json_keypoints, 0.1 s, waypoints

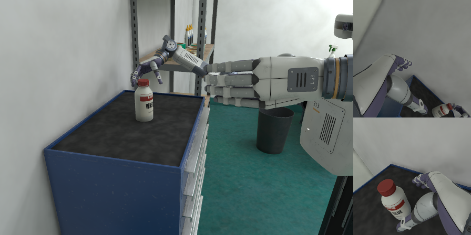R 725 -350 145, 0 74 -67, 100 2 2, 96, tips 15 -12 123, 21 106 124, 4 106 126, -13 107 122, -28 104 103. L 550 295 345, 39 -90 -18, -92 -39 0, 96, tips 15 12 123, 21 -106 124, 4 -106 125, -13 -107 122, -28 -104 102. Base. Camera 701 732 444, -9 -91 -40, -100 9 2
{"right": {"points": [725.6, -439.0, 225.4, 667.4, -351.2, 143.7, 783.3, -348.8, 146.1], "thumb": [15.0, -12.3, 123.0], "index": [21.3, 105.8, 124.1], "middle": [4.4, 105.9, 125.7], "ring": [-12.8, 107.2, 121.8], "little": [-27.8, 103.8, 102.5]}, "left": {"points": [504.0, 403.2, 367.0, 496.9, 271.9, 344.8, 603.6, 317.4, 345.2], "thumb": [15.0, 12.0, 123.1], "index": [21.1, -105.6, 124.2], "middle": [4.0, -106.2, 125.3], "ring": [-12.6, -106.9, 121.5], "little": [-28.1, -104.4, 102.2]}, "base": [0.0, 0.0, 0.000]}

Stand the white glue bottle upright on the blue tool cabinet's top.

{"right": {"points": [683.2, -468.0, 263.5, 625.0, -379.8, 182.2, 741.0, -377.3, 184.8], "thumb": [15.3, -13.1, 123.1], "index": [21.2, 106.2, 124.6], "middle": [4.4, 106.1, 125.7], "ring": [-12.7, 106.2, 121.9], "little": [-27.8, 104.5, 102.4]}, "left": {"points": [503.7, 403.0, 367.2, 496.7, 271.8, 344.9, 603.4, 317.2, 345.4]}, "base": [0.1, 0.0, 0.001]}
